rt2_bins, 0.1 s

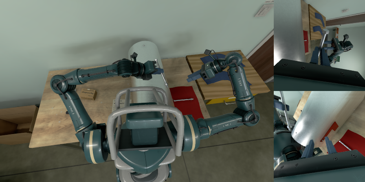R 321 -310 1136, 7 71 -71, 74 -51 -44, 38. L 339 -133 1202, 21 -84 -50, -23 -54 81, 8. Base. Camera -54 28 1728, 48 -5 -87, -11 -99 -1

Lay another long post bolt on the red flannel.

0 125 146 141 143 133 114 167 128 128 128 128 128 128 255 128 128 128
